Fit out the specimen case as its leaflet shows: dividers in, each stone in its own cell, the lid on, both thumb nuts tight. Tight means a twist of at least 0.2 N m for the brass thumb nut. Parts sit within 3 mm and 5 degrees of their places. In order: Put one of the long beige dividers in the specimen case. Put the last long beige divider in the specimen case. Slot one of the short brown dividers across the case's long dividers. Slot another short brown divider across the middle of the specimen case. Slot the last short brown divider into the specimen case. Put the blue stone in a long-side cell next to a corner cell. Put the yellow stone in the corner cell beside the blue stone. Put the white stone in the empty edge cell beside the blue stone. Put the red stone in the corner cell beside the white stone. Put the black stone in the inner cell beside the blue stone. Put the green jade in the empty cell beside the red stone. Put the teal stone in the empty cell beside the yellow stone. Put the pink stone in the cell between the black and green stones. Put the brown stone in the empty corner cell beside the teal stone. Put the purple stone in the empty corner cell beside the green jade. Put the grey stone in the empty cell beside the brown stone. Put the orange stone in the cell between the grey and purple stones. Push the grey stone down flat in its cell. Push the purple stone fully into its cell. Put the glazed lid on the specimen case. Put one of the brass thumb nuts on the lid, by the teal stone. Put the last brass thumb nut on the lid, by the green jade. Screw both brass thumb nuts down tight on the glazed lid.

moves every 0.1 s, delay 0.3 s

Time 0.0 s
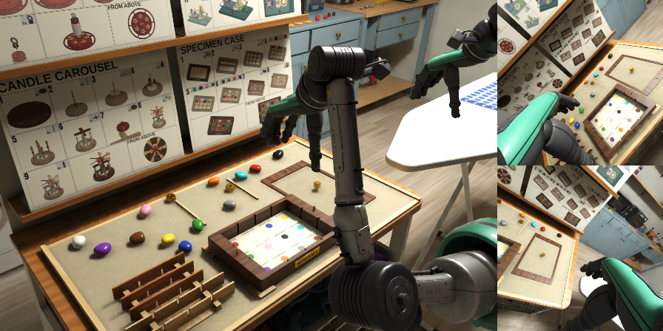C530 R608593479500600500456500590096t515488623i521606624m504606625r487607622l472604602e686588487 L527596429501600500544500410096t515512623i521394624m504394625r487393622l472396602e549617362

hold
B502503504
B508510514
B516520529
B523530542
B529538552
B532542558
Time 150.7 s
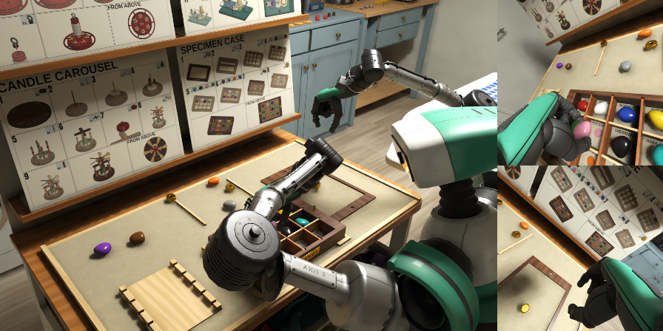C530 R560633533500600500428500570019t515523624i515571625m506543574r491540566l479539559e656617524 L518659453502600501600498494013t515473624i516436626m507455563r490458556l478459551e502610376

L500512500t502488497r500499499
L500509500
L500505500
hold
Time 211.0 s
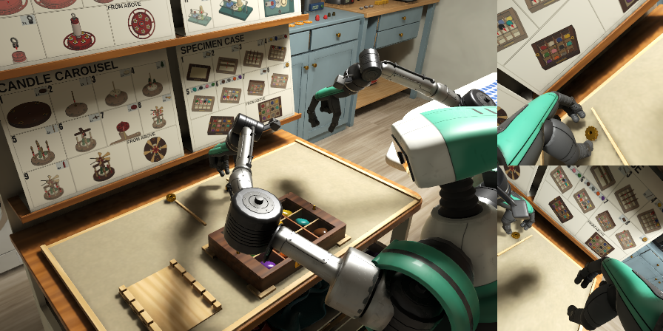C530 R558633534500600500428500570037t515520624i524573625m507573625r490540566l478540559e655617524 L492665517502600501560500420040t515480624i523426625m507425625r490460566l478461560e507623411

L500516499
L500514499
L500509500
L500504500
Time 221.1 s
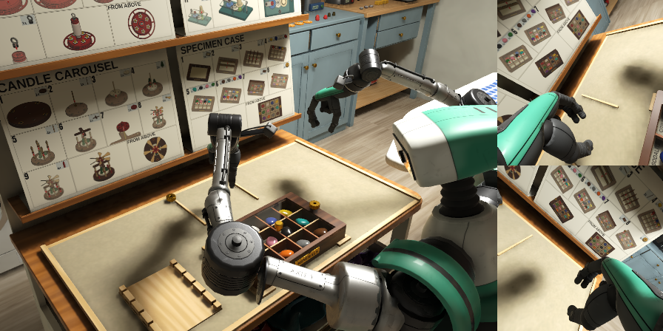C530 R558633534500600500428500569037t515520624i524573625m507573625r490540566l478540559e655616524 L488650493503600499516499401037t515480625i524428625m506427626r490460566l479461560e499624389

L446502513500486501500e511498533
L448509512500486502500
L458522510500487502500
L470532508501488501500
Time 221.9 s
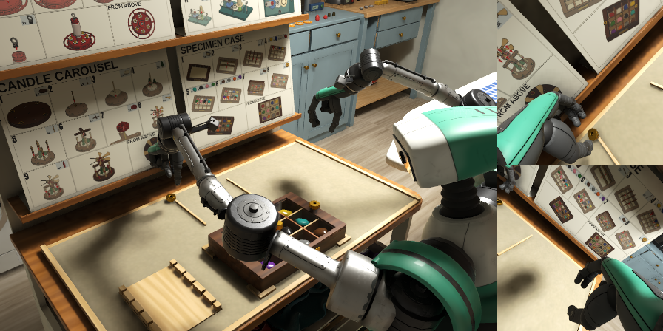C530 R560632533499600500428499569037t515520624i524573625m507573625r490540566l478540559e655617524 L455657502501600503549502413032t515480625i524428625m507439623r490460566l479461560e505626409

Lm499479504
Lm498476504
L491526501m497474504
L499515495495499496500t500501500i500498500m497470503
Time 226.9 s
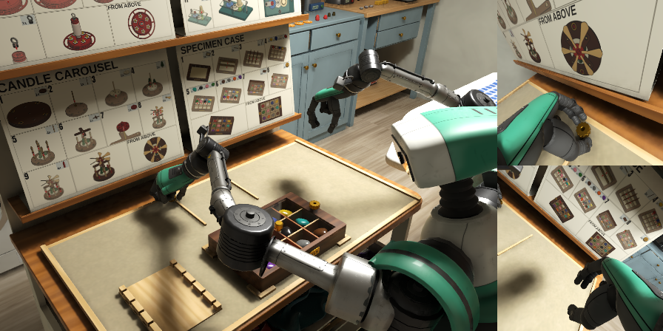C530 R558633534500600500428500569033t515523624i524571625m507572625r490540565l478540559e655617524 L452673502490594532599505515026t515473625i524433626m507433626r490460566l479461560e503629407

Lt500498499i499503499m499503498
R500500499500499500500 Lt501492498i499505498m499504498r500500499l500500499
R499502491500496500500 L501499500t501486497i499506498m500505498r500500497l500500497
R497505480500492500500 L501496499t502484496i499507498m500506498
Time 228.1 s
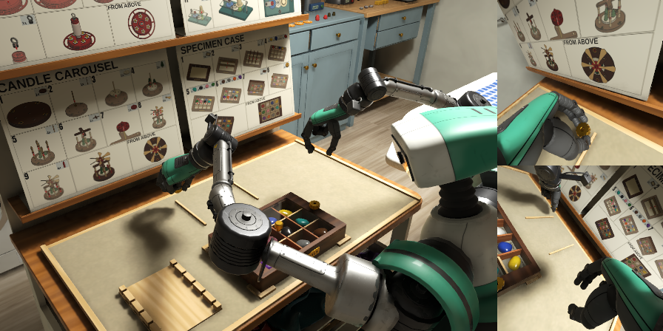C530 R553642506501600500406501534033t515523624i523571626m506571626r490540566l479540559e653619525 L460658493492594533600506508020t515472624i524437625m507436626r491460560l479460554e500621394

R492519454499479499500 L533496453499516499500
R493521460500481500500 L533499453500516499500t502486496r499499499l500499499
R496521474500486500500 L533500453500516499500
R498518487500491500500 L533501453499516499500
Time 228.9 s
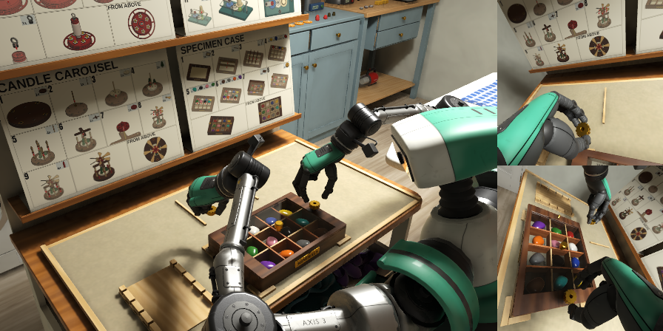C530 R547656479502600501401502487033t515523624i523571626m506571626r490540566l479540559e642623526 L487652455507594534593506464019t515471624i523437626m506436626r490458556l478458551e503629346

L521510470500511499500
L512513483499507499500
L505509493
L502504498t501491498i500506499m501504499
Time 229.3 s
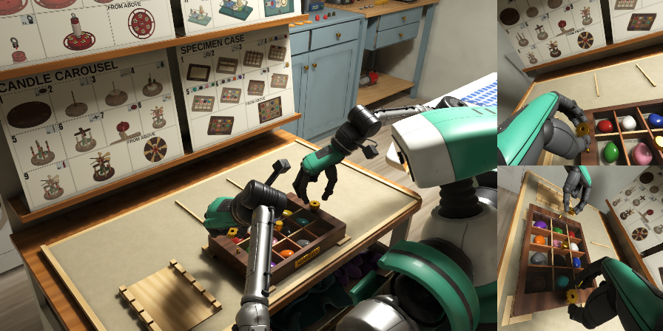C530 R548656479502600501401502488033t515523624i523571626m506571626r490540566l479540559e642623526 L498654438513594532585507447019t515471624i523437626m506436626r490457556l478458551e514637328

L500500500500500500500
Lm500504498
hold
hold
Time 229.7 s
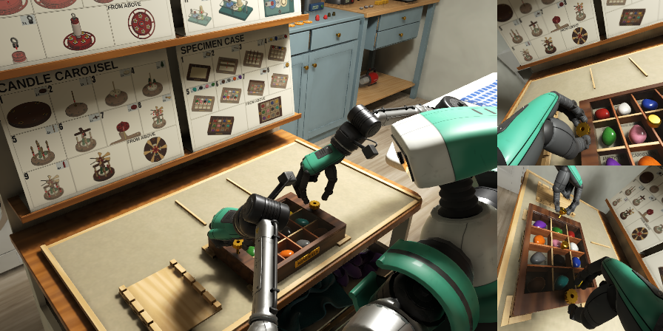C530 R547656479502600501401502488033t515523624i523571626m506571626r490540566l479540559e642623526 L499657436515594531583506445020t515471625i524437626m507436626r490457556l478458551e515639326

R500500499
hold
hold
hold
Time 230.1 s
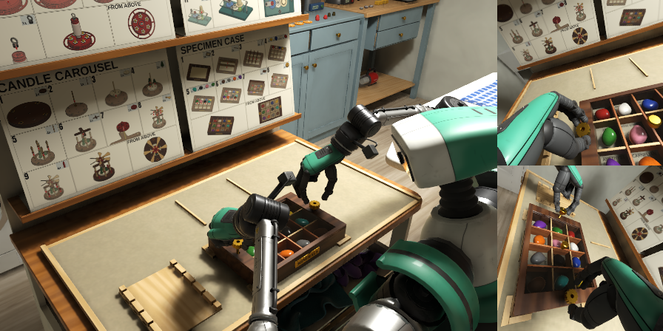C530 R547656479502600501401502488033t515523624i523571626m506571626r490540566l479540559e642623526 L499657436514594531583506445020t515471625i525437626m506436625r490457556l478458551e515638326

R501501500 L501500500
R501502500499500501500 L500501500499500498500
R501504500 L500502501
R501505500 L499503501499500499500
R501506499 L500504500
R501506499 L500505499
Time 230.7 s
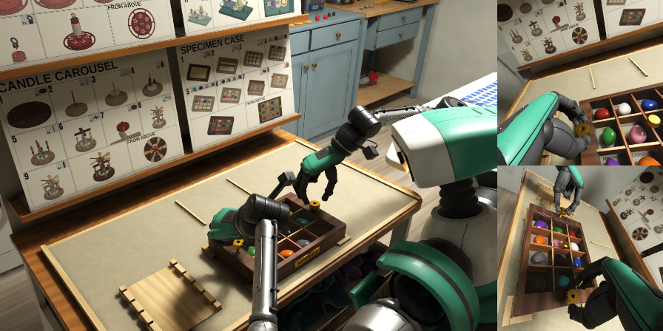C530 R548657479501600500401501488033t515523624i523571626m506571626r490540566l479540559e642623526 L499657436516594530583504445020t515471625i525437626m506436625r490457556l478458551e515638326

R500506500 L500505499
R500506501 L500505500
R500504500 L501504500
L501503500
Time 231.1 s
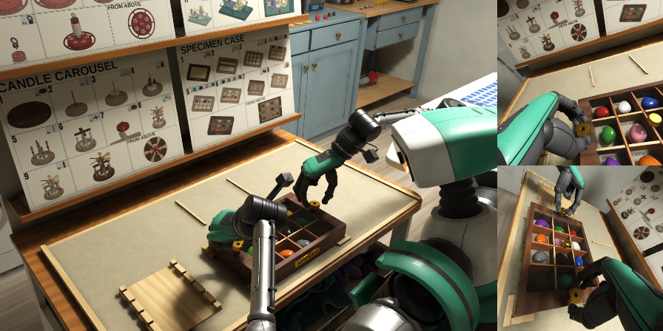C530 R548659478501600500401501488033t515523624i523571626m506571626r490540566l479540559e643624527 L499659437516594530583503445020t515471625i525437626m506436625r490457556l478458551e515639326

L500499500t501488497i498507498
L500499500
Li498507497
hold
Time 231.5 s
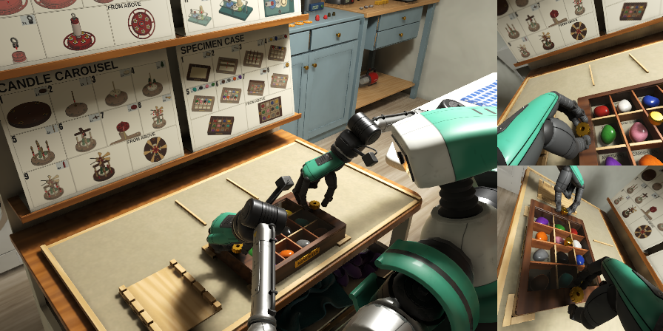C530 R548661478501600500401501488033t515523624i523571626m506571626r490540566l479540559e643625527 L499660437516594530583504445020t515471625i525437626m506436625r490457556l478458551e516639326

R500499500
hold
L501500499500501500500t501490497i499506498m501503499
L500500499500507500500
L500500500500515500500
L499500500500520500500i499508498m500505499
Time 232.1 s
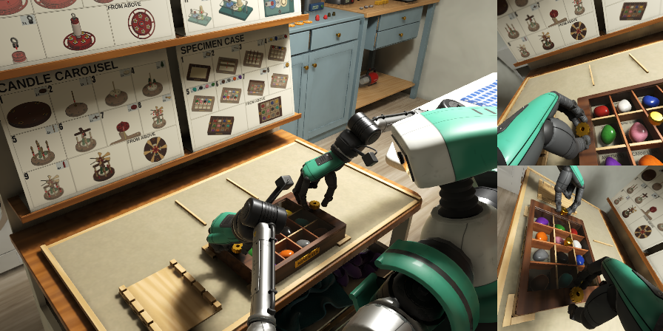C530 R548661479501600500401501488033t515523624i523571626m506571626r490540566l479540559e643625527 L499660437516594530583503445020t514471624i524437625m506436625r490457556l478458551e515639326

L500500500500521500500
L500500500500521500500
L500500501500521499500t501489497
L500500501500521499500t501488497i498509497m500506498
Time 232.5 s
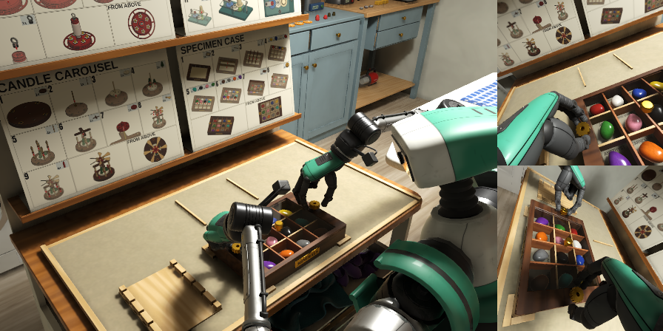C530 R548661479501600500401501488033t515523624i523571626m506571626r490540566l479540559e643625527 L499660437523594525567503426020t515471624i524437626m507435626r490457556l478458551e516639325

L500500501500521500500t502487496
L500500501500521500500t502491498i498507498m500504499
L500500500500520500500t502489497m499505499
L500500500500513500500t502490498m500504499
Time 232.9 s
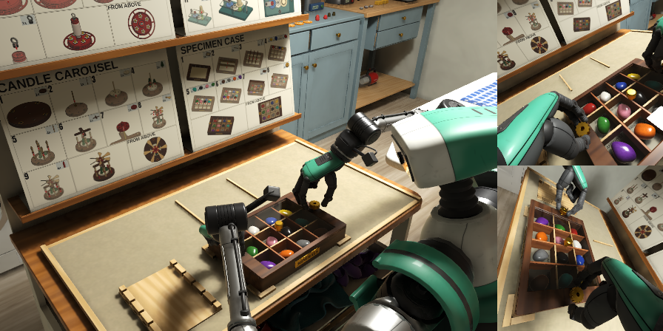C530 R548661478501600500401501488033t515523624i523571626m506571626r490540566l479540559e643625527 L499660437530594517542503409020t514471624i524437625m507435626r490457556l478458551e514638327

hold
Lt501488497i499508498m500505499
Lt501487496i499509497m500505498
Lt501489497i499507498m500505499
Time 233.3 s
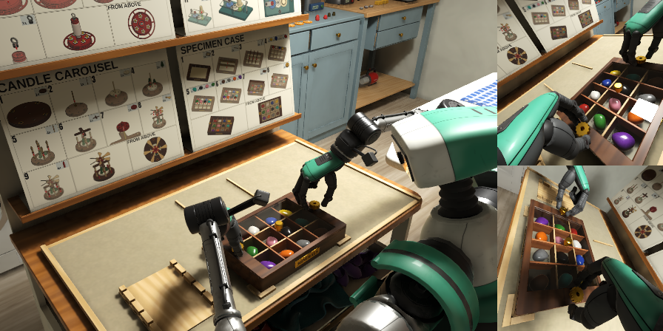C530 R548661479501600500401501488033t515523624i523571626m506571626r490540566l479540559e643625527 L499660437532594511524503403020t515471624i524437626m507436626r490457556l478458551e512638330

Lt501496499i499503499m500502499
Lt500501500i499499500m500499500
Lt500502500i500498500m500499500
Lt500502500i500498500m500498500
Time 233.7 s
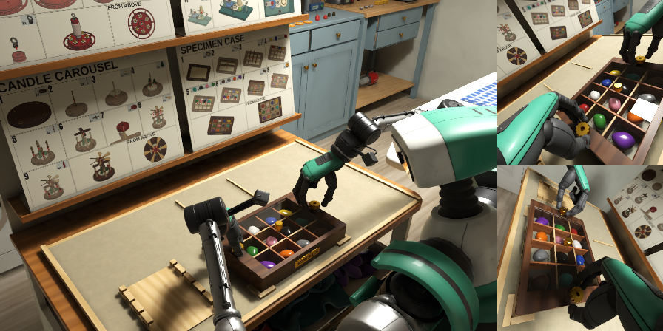C530 R548661479501600500401501488033t515523624i523571626m506571626r490540566l479540559e643625527 L499660437532594511524503403022t515472624i524436626m507434626r490457556l478458551e512638330

Lt500502500i500498500m500498500
Lt500505500i500494500m500495500r500501501l500500501
Lt500504500i500495500r500502504
Ll500502505
Lm500500499r500501507l500501503
Lr500501505l501503504
L501499500499500503500t501500500r500501504l501501503
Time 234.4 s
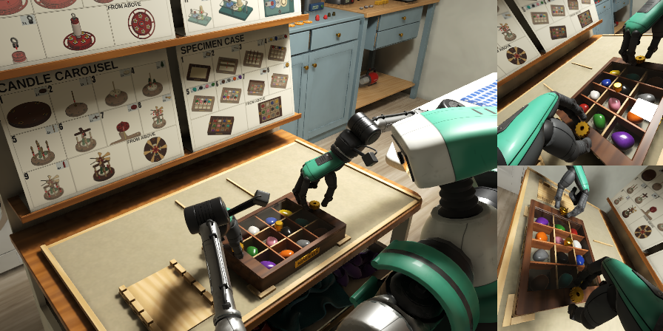C530 R548661478501600500401501488033t515523624i523571626m506571626r490540566l479540559e643625527 L499660437532594511524503403032t514476624i524430626m507430626r490458557l478458552e512638330

L501499500498500506500r500500502l501501503
L502499500496500510500r500500502
L503500500495500513500l500500502
L503500501494500514500
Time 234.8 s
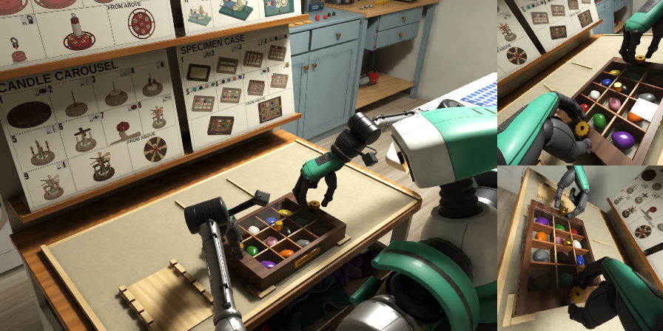C530 R548661478501600500401501488033t515523624i523571626m506571626r490540566l479540559e643625527 L499660437530595511524503403033t515477624i524429626m507430625r490460564l479461557e512637330

L503499501494500514500
L502499501495499511500
L501500500497499508500
L501500500498500505500
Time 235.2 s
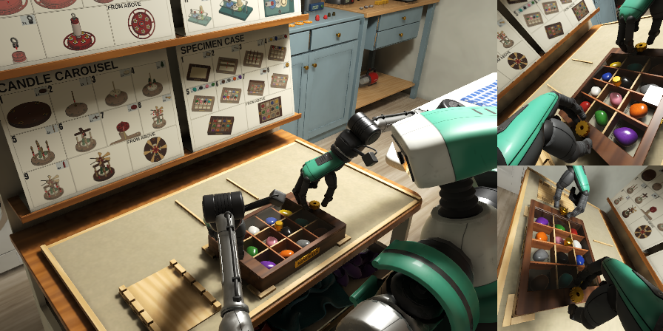C530 R548661478501600500401501488033t515523624i523571626m506571626r490540566l479540559e643625527 L499660437512599504524501403033t515477624i524429626m507430625r490460566l479461559e511636332

hold
hold
hold
R501500500500503500500t500504500i500493499m500494499 L500499499500503500500t500496500i500506499m500504500
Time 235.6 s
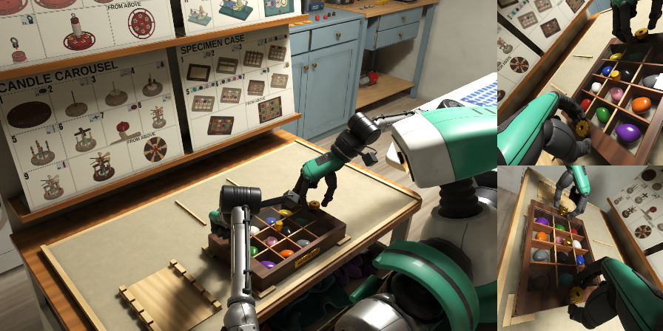C530 R548661478501600500401501488033t515523624i523571626m506571626r490540566l479540559e643625527 L499660437502600500524499403033t515477624i524429626m507430625r490460566l479461560e510636333

R501500500500507500500 L500500500500507500500
R500499500500513500500m500494500 L500500500501512499500t500496500i500506500m500504500
R500499500500519500500t500503500i501500500m500497500 L500500500501518499500t500496500m500504500
R500500499500530500500t500503500i500501500 L500500499500528500500t500498500i499500500m500501500
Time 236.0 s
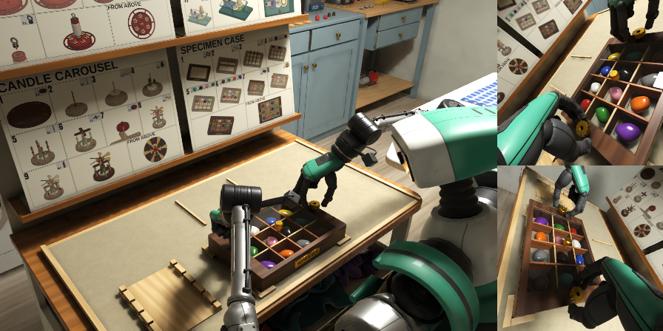C530 R548661479501600500400501492026t515526624i523566625m506567625r490540566l479540559e643625527 L499660437502600500520499402027t515474624i524433625m507432625r490460566l479461560e510636333

R501500499500541500500i500501500e478477490 L501500499500538500500t501487496i499506498m499506498r500500498l500499498
R500500499500548500500t501511497i499493498m500493497r500500499 L500500499500544500500t502477492i498511496m499510495r500500497l501500497e487494518
R499500499500550500500t502523492i498486496m499487495r500500497l500500497 L500500499501546500500t502477492i499511496m499511495l501500497
R499500499500550499500t504529489i498484495m499484493 L500499500501546500500t501477492i498513496m500513495r500500497l501499497
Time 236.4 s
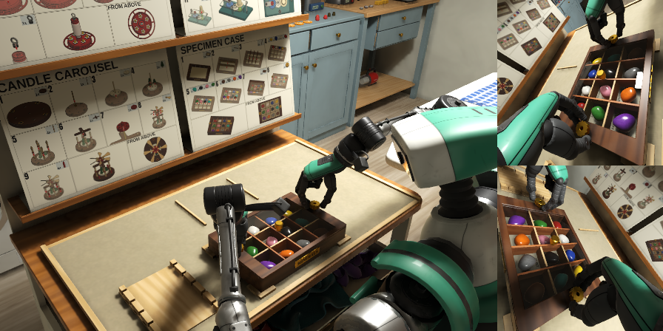C530 R548661479501600500406501533022t515528624i524567625m506565626r490540566l479540559e637619525 L499660437502600499482500402022t516471624i523435625m506434625r490460565l479461559e508636335

R500500499500549499500t505526490i498487496m499487494r500500497e458478474 L500499500501546499500t501476491m500513495r500500497l501500498e483493533
R500500498501549499500t506524491m500488495r500500497l501500498e466464465 L501499500500546499500l500500498
R500500498501549499500t506521493i498490497m500490496l501501498e471461460 L501498500500546500500t501478492i499510497m500511496r500500497l500500498
R499500499500550499500t506517495i498492498m500492497r500500497l501501498e474468460 L501499500501545500500t500480493i499509497m500509496l500500498
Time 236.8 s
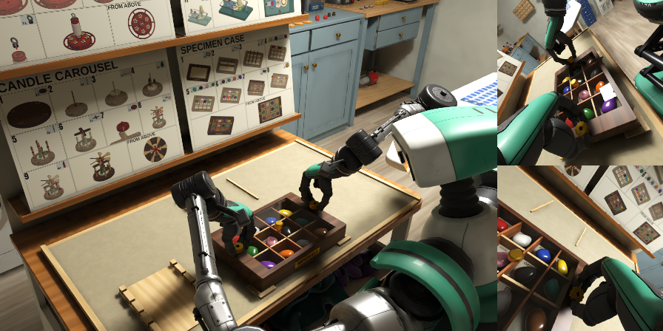C530 R548661479501600499442501582018t513530624i524563625m506562625r490540563l479540557e625612520 L499661436502600500432501427018t516469624i523437625m506436624r490460562l479460556e504634343

R499500500500549500500t505514496i499493498m500493498r500501497l500500498 L501499500501545500500t500482494i499507498m500508497r500499497l500499498
R500501499500547500500t505511497i499494499m500494498l500500498e477488471 L501499500500543500500t500485495i499506498m500507497l500499498e493494535
R500501500500541499500t505510498i499495499m500495499r500501497l500500498e482491475 L501499500500538501500t500486496i499504499m500506498
R499500500500526499500t504508498i499496499m500496499l500501498 L501498500500524501500t500487496r499499499l500499499e499493516
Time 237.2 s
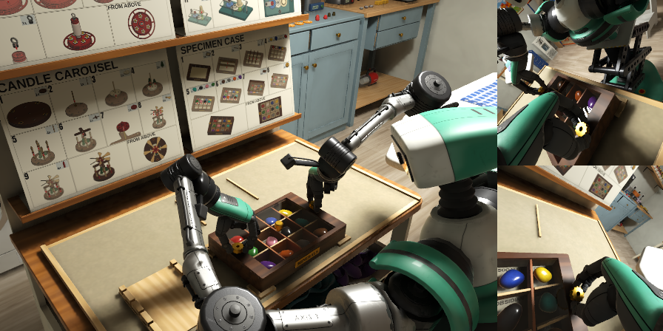C530 R548661479501600500517500598018t513529624i524564625m506562625r490540560l479540554e610598503 L499661436503600501400503491019t515470624i524438625m506436625r491460558l479460553e497631362

R499501500t504507499m500497499r500501498 Lt499488496i499504499m500505498
R500501500499502500500i500497499 Li500503499r499499499l500499499
Rt504507499r499502499 Lt499488497r500499499
Rt504508498 Lt499486496i500504499r500498499
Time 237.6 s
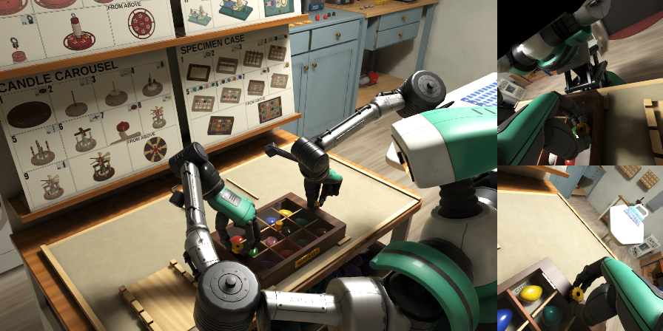C530 R548660479501600501554498584020t514528624i524564625m506563625r490541557l478541552e605595496 L499661437503600500404502527020t515471624i523437625m506436625r490459557l478459551e497629370

R500500500500500500500 Lt500484495i499505498m500506497
hold
hold
Li499505499
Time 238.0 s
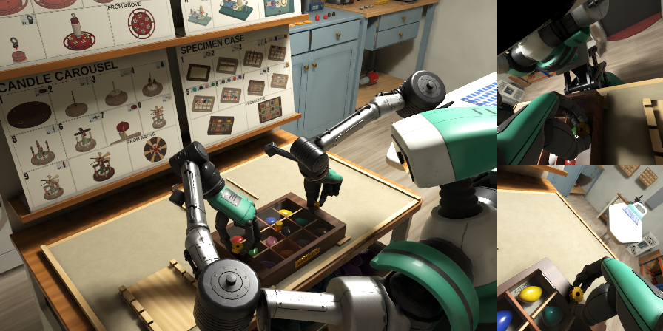C530 R548660479501600501554498584020t515528624i524564625m506563625r490543556l478541551e605595496 L499661437503600500404503527019t515471624i524437625m506436625r490457556l478458551e497629370

Rt503506498m500498499 Lt499486496i499504499m500506498
R500500500499495500500t501503500i500499500m500499500 L501499500500495501500t500494499i500502500m500502499
R499501500499489500500t500499500i500501500m500501500 L501499500500489501500t500501500i500500499m500499500
R499501500499477500500t500499500 L501499500499476500500t500501500i500499500m500499500e503498482
R500501500499464500500t500498500i500502500m500502500 L501499500499463500500t500501500i500498500m500498500
R500499499500453500500t500498500i500503500m500502500 L501499499500452501500t500501500i500497500m500497500
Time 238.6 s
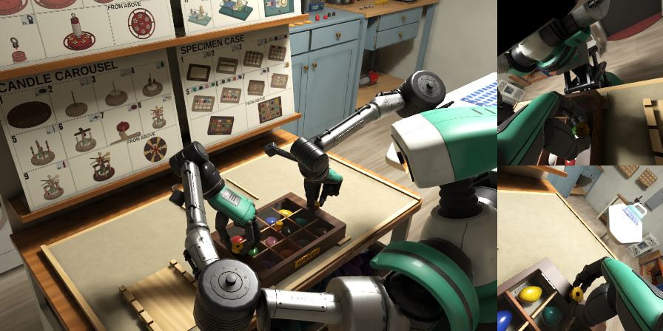C530 R548660479501600501552498585020t515528624i524564625m506563625r489543556l478541551e605595497 L499661437502600500403502525020t515471624i524437625m506436625r490457556l478458551e497629370

R500498499500447501500t500497500i500503500m500503500e533501525 L501500499500446501500
R501499499500444501500t500498500 L500500499500443500500i500499500m500499500
R501499500500444501500t500499500i500501500m500502500e544512532 L500500500500442500500
R501499500500444500500i500501500m500502500r500499502l500499502 L500500500500442500500t500501500i500499500m500499500r500501502l500501501
